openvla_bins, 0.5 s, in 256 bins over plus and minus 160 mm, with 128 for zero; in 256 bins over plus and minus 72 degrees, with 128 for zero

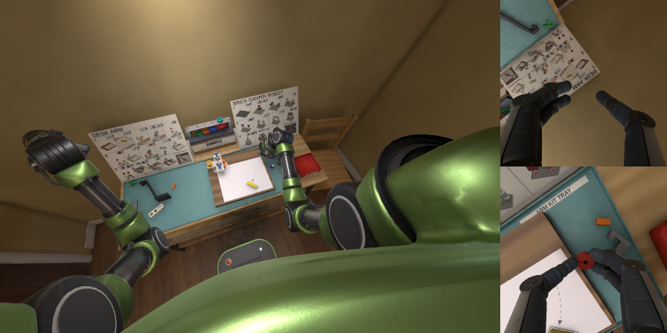R 101 -65 975, 11 30 95, 99 10 -14, 16, tips 0 -16 144, 12 17 146, -12 17 146. L -617 -74 581, -41 -8 91, -83 -38 -41, 36, tips 0 27 145, 12 -26 146, -12 -26 146. Base. Camera 891, 0 -50 -87

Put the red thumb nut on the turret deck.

97 118 97 165 121 59 2 128 128 128 128 128 128 128 128 128 128 128 128 128 128 128 73 128 128 128 128 128 128 128 128 128 128 128 128
